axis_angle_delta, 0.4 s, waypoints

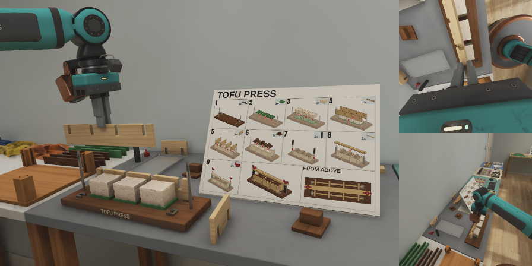R 534 -118 1069, 1 -2 -100, -98 -22 -1, 9. Base. Camera 126 -773 1185, 75 63 -22, 63 -77 -7

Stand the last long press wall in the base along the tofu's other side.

position: -2.3 -6.4 -7.2; rotation: -0.87 0.43 -0.24 0.4; gripper: 0.1
base: 0.0 0.0 0.0
